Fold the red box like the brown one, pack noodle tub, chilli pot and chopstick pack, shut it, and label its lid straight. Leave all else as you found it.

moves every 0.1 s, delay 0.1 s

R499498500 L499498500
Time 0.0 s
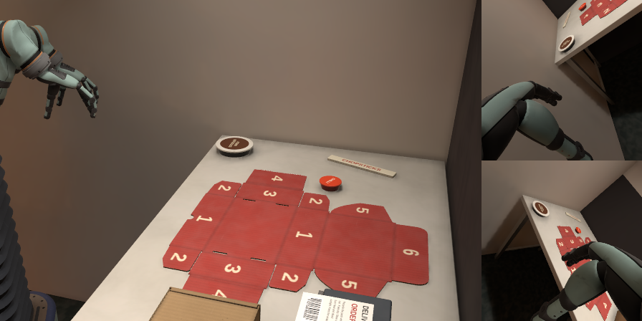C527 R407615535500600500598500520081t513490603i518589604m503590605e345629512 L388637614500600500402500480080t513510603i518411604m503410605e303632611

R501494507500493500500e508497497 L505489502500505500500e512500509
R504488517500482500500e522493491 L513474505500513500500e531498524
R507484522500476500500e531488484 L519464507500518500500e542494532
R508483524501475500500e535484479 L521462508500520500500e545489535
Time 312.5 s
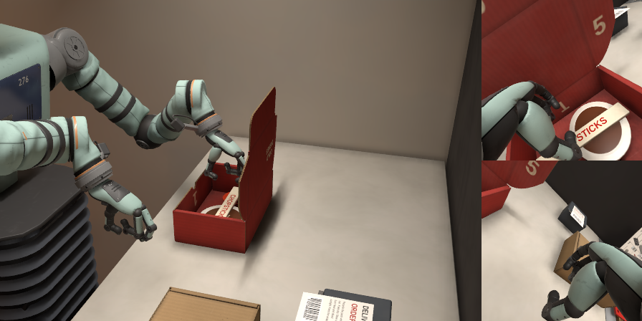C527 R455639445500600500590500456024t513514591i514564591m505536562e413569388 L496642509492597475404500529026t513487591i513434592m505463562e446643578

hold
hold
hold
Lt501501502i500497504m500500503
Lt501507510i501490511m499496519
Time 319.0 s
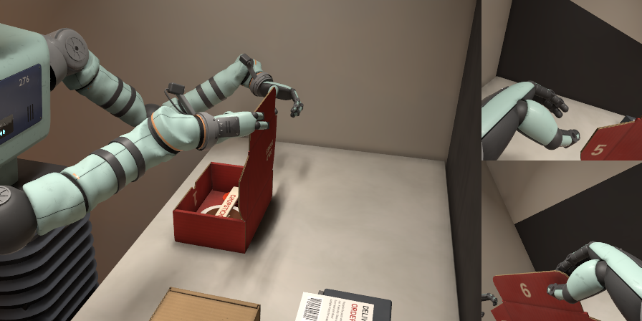C527 R509600485532534588594483472005t513529605i518548605m503546606e423600399 L530622557497534406400501503030t513482604i518439605m504439605e443641590

Rt500505500i500494500
Rt500502500i500497500m500498499
Rt500506498i500496498m500497498
Rt501511495i499493496m501496497
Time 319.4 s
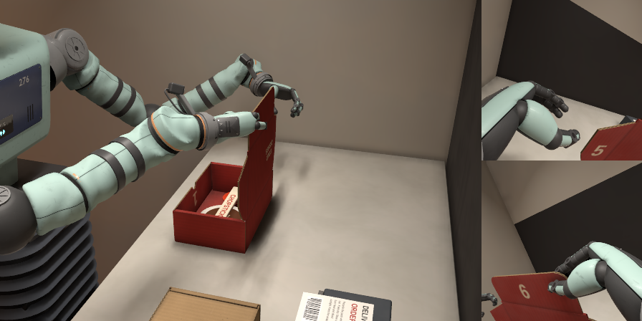C527 R509600484532534588594483472000t513531605i518544606m503542606e423600399 L530622557497534406400501503030t513482604i518439605m504439605e443641590

R499499500t501515494i499493496m501496498
hold
Rt501515495i500491496m500495498
Rm500494498
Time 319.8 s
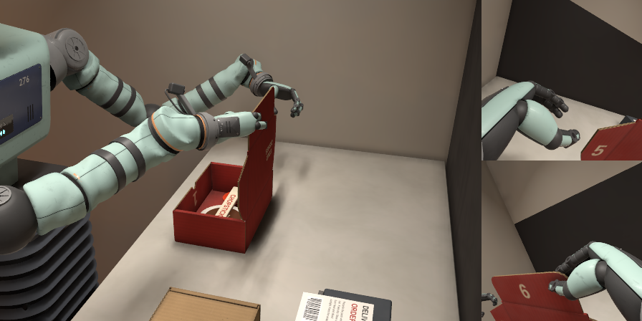C527 R509600485532534588594483472000t513533605i519544605m504542606e423600399 L530622557497534406400501503030t513482604i518439605m504439605e443641590

hold
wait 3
R494499501500500498500
R487500502499501496500
R485500503498501493500
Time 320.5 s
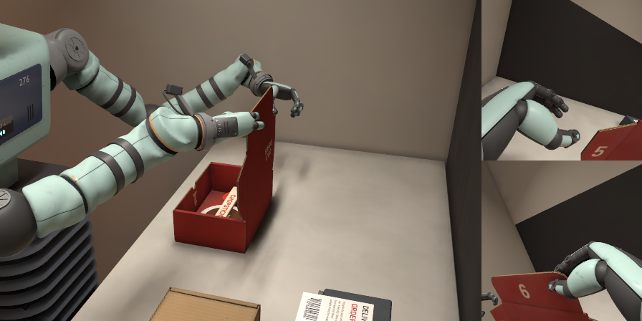C527 R506600485535534588593478471000t514533605i519544605m504542606e422603399 L530622557497534406400501503030t513482604i518439605m504439605e443641590

R489500502497500487500
R492500501496500483500
R493501501495500483500
R493501501495500483500
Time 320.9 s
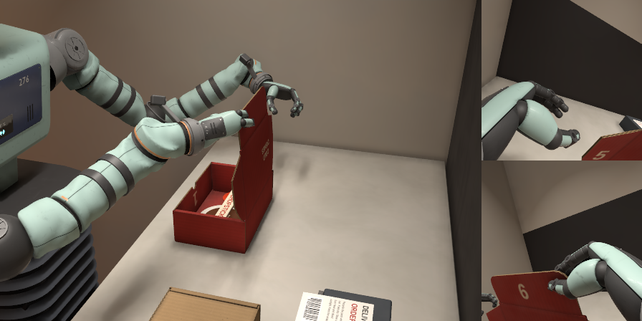C527 R503600486542531585585455474000t515533605i519545606m504541606e419614400 L530622557497534406400501503030t513482604i518439605m504439605e443641590

R492502501495500482500e490527508
R491503502495500482500e489528510
R491504502495500482500t498513495i497488495m500496498e488530513
R491505502495500482500e486532516 L499498499
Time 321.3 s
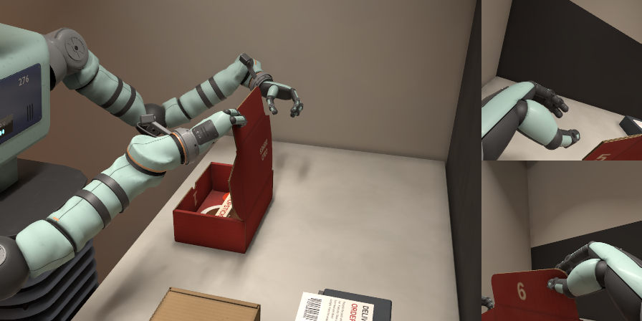C527 R501601487549526583572434478000t516534604i519547606m504540605e414626404 L530622557497534406400501503030t513482604i518439605m504439605e443641589

R492507502495500482500e485534519
R492509501496500482500t496511496i500486495e483535523
R492511501496500482500t494510496i501487495
R492512502495500482500
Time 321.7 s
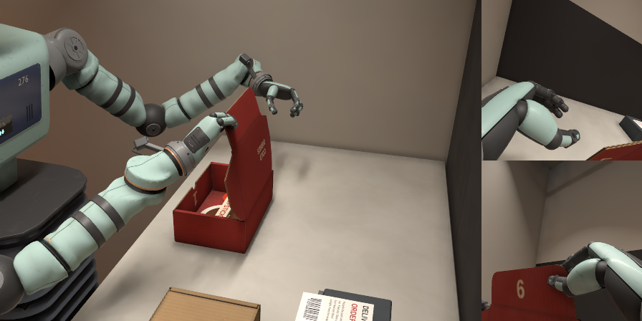C527 R496604488555517582549414485000t519538603i519549607m503540605e407640413 L530622557498534406400501503030t513482604i518439605m504439605e443641589

R493514501494500483500t491507497
R496516501495501483500
R498516500495501482500t489506497
R498516500495501482500
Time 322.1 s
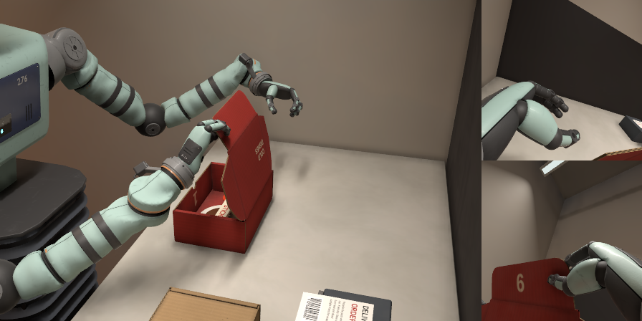C527 R494609489559509580524403493000t518538603i520550607m503541606e401650428 L530622557498534406400501503030t513482604i518439605m504439605e443640589

R499516500495500482500
R500516499495500483500
R501515499495501483500m501491495
R502514499495501483500t494506497i497482493m501489494
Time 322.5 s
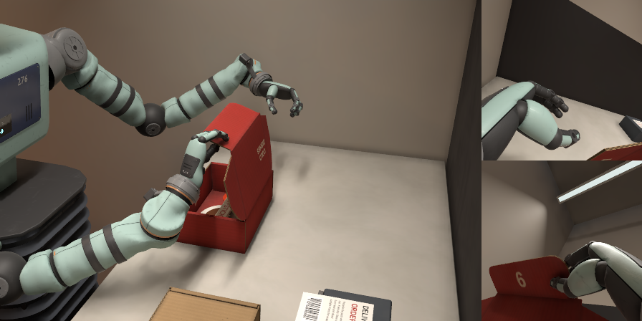C527 R494614489560499580497400500000t512536603i520547606m503546608e401652437 L530622557497534406400501503030t513482604i518439605m504439605e443641589

R503513498495500483500
R503512498495500483500t498508497i496487494
R503510498494500483500i495491496
R504510498494500483500t501511496
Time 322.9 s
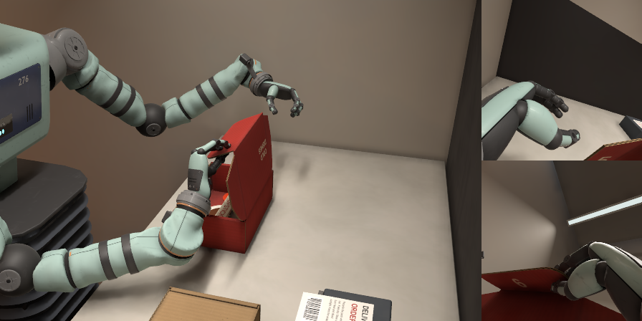C527 R495618489559490580474404508000t509534604i518543605m502547608e407649438 L530622557498534406400501503030t513482604i518439605m504439605e443641589

R505511497495500483500t502511496m502486493
R504508497496500487500t503511497m502487494
hold
R499501499500500503500t505510497i500493497m503485493
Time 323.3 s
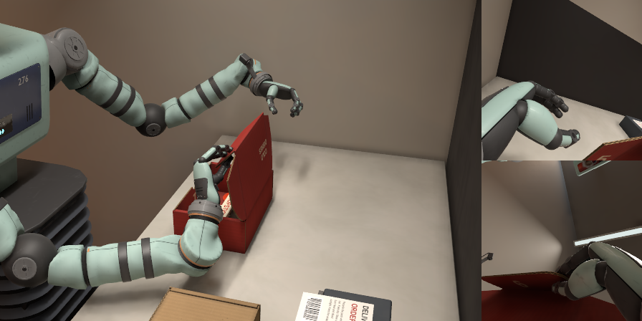C527 R497620488557484581457411513000t508534604i517543605m502548608e413644437 L530622557498534406400501503030t513482604i518439605m504439605e443641589

R497498500502500510500
R496494500503500514500e486510496
R495493500504500516500t506511496m503485492e486509493
R495493500505500516500m503484491e486509493
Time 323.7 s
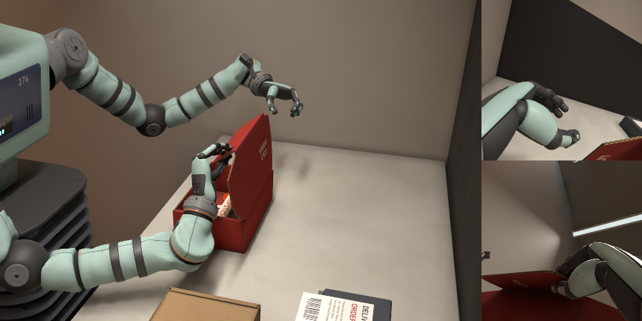C527 R495618489559492580476403508000t510533604i518542605m506546607e407648435 L530622557497534406400501503030t513482604i518439605m504439605e443640589

R496492500505500515500e489507492
R497491500505500515500m498487493e491505491
R497491499504500516500e491504493
R497493499503500512500t506513495e493503496
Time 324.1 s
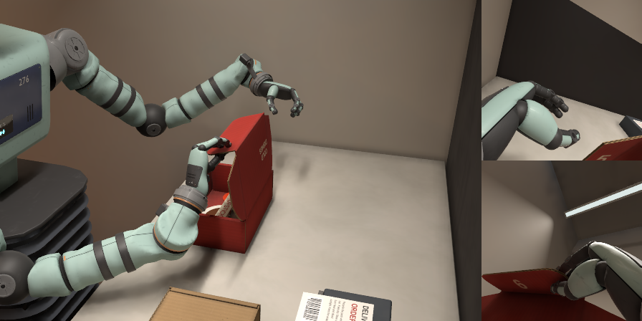C527 R494614489560500580498400501000t509532604i518542605m501544607e403650432 L530622557497534406400501503030t513482604i518439605m504439605e443641589

R497497499502500506500t507513495m504487492
hold
hold
R499495496503500508500t504510497i499495498m502491495
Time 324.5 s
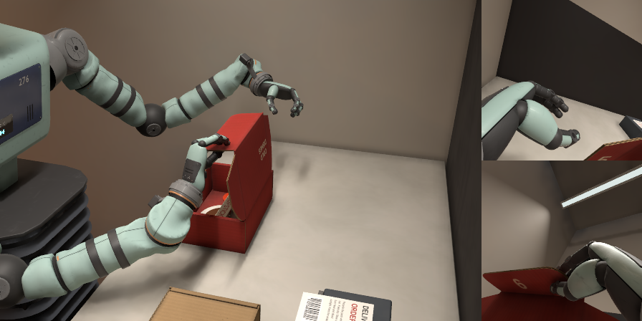C527 R494614489560501580501400500000t510532604i518542605m502544606e402651431 L530622557497534406400501503030t513482604i518439605m504439605e443641589

R498491493505500516500t501503499i500498499m501497498
R496491489505500517500t500499500i500501500m500501500
R495492485504500515500t500499500i500501500m500502500
R495494483504500513500t500499500i500502500m499502500
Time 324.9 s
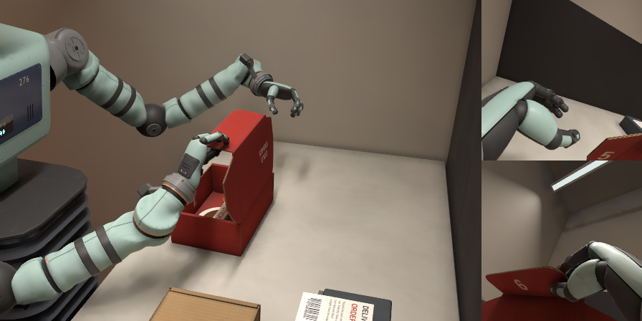C527 R493611485559509580524403493002t510530604i518544605m502546606e399650423 L530622557497534406400501503030t513482604i518439605m504439605e443641589

R494495483504500511500t500498500i500502500m499502500
R494496483503500510500t501495500i500506500m500506500
R495496484503500510500t502490500i500511500m501512499
R495496484503500510500t502488500i500514500m501513499
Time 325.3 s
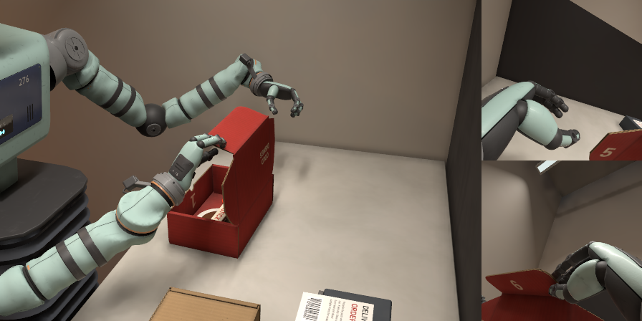C527 R491610478557515581540409488013t511526605i518550605m501552606e396647413 L530622557497534406400501503030t513482604i518439605m504439605e443641589

R496497482504500511500t502492500m502509499
R502496480508503519500
R508496478512506528500
R511496477514508532500
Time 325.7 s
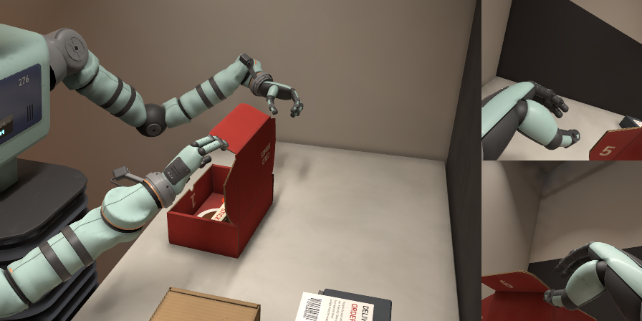C527 R493609467555522580568432472030t512518604i518560605m503561605e395639400 L530622557497534406400501503030t513482604i518439605m504439605e443641589

R511497478514508532500
R510499479513508532500
R510503479513508532500e511464480
R509524480512508530500e506477488
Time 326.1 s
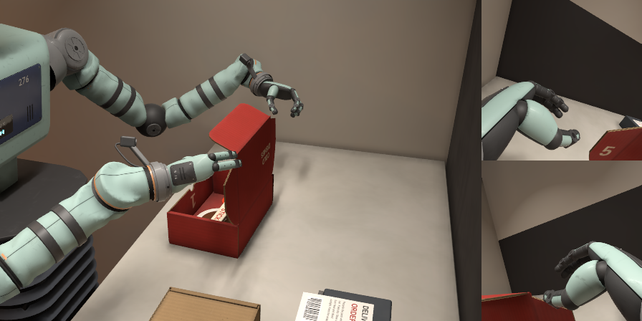C527 R498612458552531580585479452031t513518604i518561605m503561605e399624390 L530622557497534406400501503030t513482604i518439605m504439605e443641589

R508541483510507526500e501493496
R504529490506504515500
R500508496
hold
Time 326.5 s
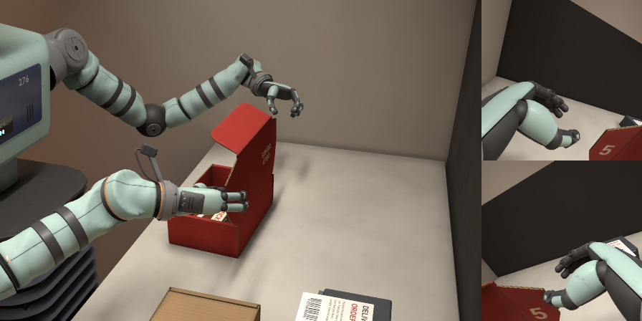C527 R499622454550534580585500447031t513517605i518561605m503561605e399622389 L530622557497534406400501503030t513482604i518439605m504439605e443641589

R499498500500500500500
hold
R498499501 L498499498
R489499503500503500500 L493499488500502501500
R482498505500505500500 L488500478500503501500
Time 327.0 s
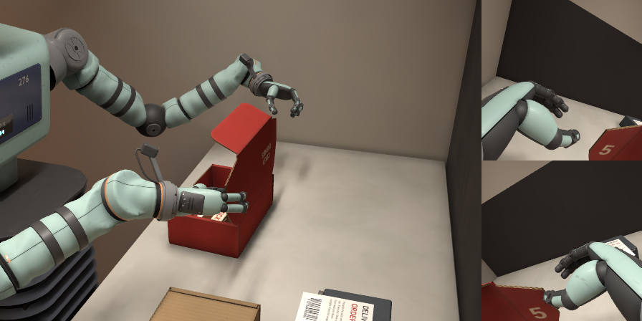C527 R499622454551534579584500446031t513517605i518561605m503561605e398624389 L530622556497534406400501503030t513482604i518439605m504439605e442641589

R487497508500504500500 L487500475500504500500
R496498512 L488499477500504500500e499506489
R504499516 L492499478
R509499518 L494499479500501500500
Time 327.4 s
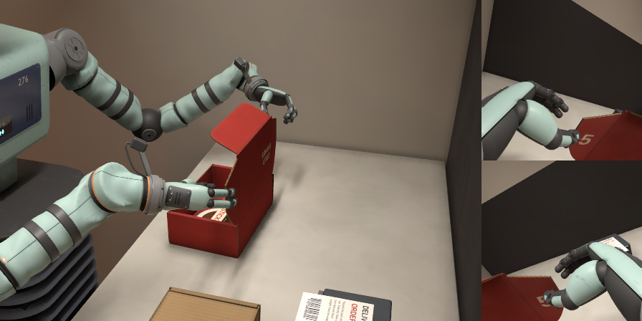C527 R496622460554534577582500442031t513517605i518561605m503561605e399628393 L524622544492534406400500509030t513482604i518439605m504439605e440644585

R506498512 L495498481
L496498483
R498498500 L497498490
L498498496
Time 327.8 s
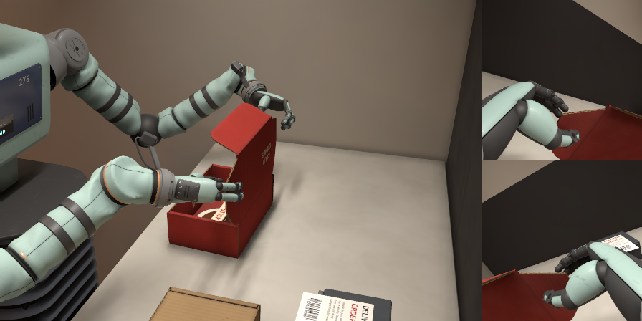C527 R498622463554534577582500442031t513517605i518561605m503561605e402629396 L523622537491534407400500509030t513482604i518439605m504439605e440646583

hold
hold
R499499500t500503500i500498500m500497500 Lt500498500i500502500m500502500
Rt500506500i500496500m500495500 Lt500496500i500504500m500504500
L499498500t500496500i500504500m500504500
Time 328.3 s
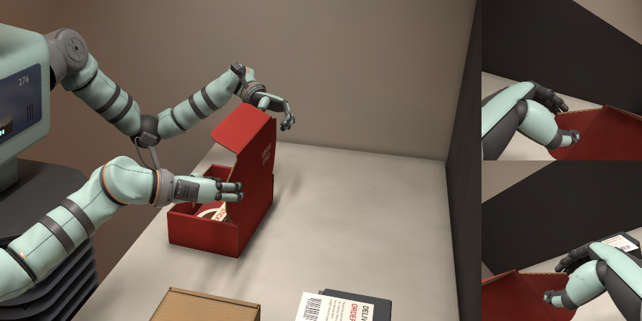C527 R498622463554534577582500442026t513520605i518559605m503559605e402629396 L523622537491534406400500509027t513480604i518441605m504441605e440646583

Rt500505500i500496500m500495500 Lt500496500i500504500m500505500
Rt500504500i500496500m500495500 Lt500496500i500504500m500505500
Rt500504500i500496500m500495500 Li500504500m500505500
Rt500504500i500496500m500495500 Lt500497500i500505500m500505500
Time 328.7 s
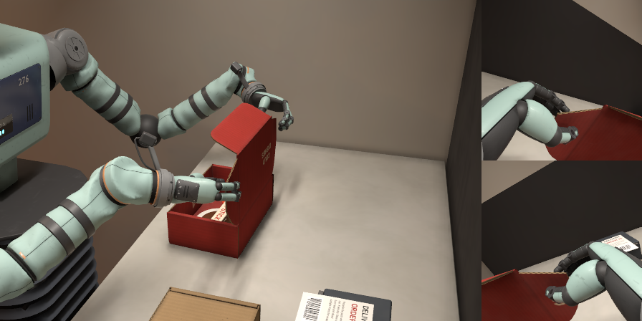C527 R498622463554534577582500442016t513525605i518554605m503553605e402629396 L523622537491534407400500509017t513476604i518445605m504446605e440646583

Rt500504500i500496500m500495500 Lt500497500i500505500m500505500
Rt500505500i500496500m500495500 Lt500496500i500505500m500505500
Rt500505500i500496500m500495500 Lt500496500i500505500m500505500
Rt500505500i500496500m500495500 Lt500496500i500505500m500505500
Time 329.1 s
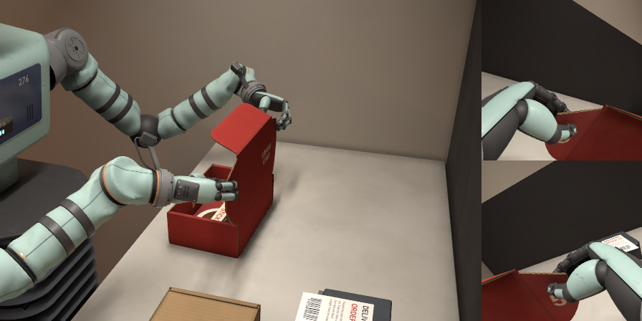C527 R498622463554534577582500442005t513531605i518549605m503547606e402629396 L523622537491534407400500509006t513472604i518452605m504453605e440646583

Rt500505500i500495500m500499500 Lt500496500i500505500m500505500
Rt500500499i500495500 Lt500496500i500505500m500504500
Rt500500499i500495500 Lt499500500i500502500m500501500
Rt501511496i499495497m500494497 Lt501490497i499506497m500503498
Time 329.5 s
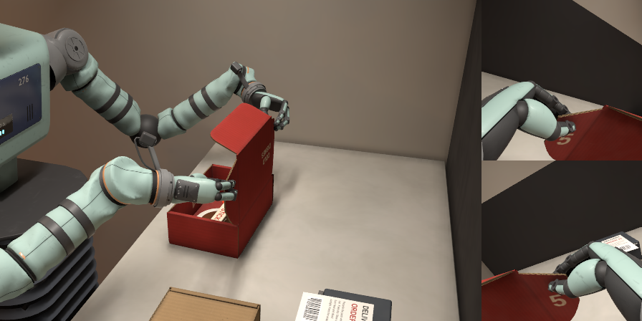C527 R498622463554534577582500442002t513532605i518545606m503547606e402629396 L523622537491534407400500509001t513469605i518456606m504456606e440646583

Rt502522491i499490494m501491496 Lt502480492i499512494m500506496
Rt503529487i499486492m501489495 Lt503474487i499514492m501508495
Rt504527487 Lt503474487
Lt503472487i497517492m500510496
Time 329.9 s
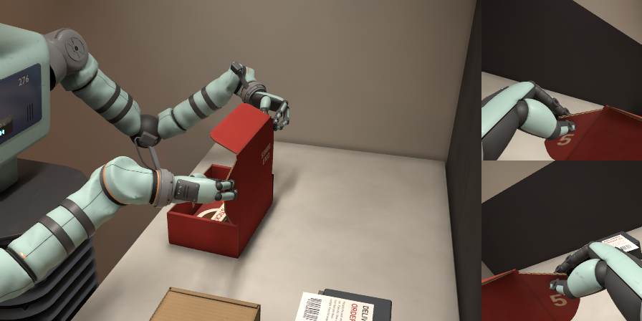C527 R498622463554534577582500442000t512535604i515544605m504546606e402629396 L523622537491534407400500509000t513468604i518458605m504457605e440646583

Rt504525488i502484492m500489494 Lt503474487i499518491m499511495
Lt503474488
hold
hold
